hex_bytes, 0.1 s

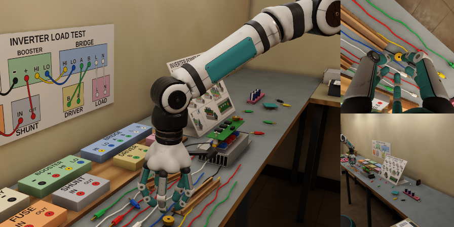R 13 463 797, 1 100 1, -73 1 -68, 42, tips 0 -29 147, 27 -9 147, 17 23 147, -17 24 147, -27 -9 147. Base. Camera 523, 1 30 95, 100 -5 0

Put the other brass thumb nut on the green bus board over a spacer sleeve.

8257F083F8018087C5BD4800800800800800800800800800800800800800800800800800800
